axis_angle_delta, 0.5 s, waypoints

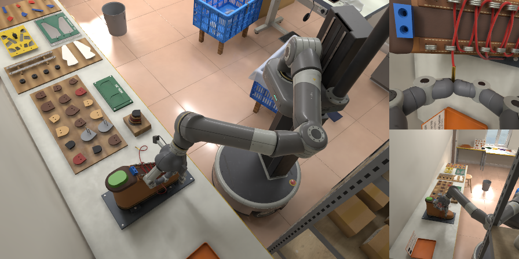R 701 349 183, 46 22 -86, -76 -40 -51, 0, tips 0 -12 157, 30 106 171, 0 8 160, -30 106 171. Base. Camera 701 771 1128, -16 -55 -82, -98 21 5

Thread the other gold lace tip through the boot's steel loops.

position: -7.4 -3.3 -2.9; rotation: -0.45 -0.06 0.89 34.0; thumb: 0.0 0.2 -0.1; index: 0.0 -0.5 0.3; middle: 0.0 -0.4 -0.2; ring: 0.0 -0.5 0.3
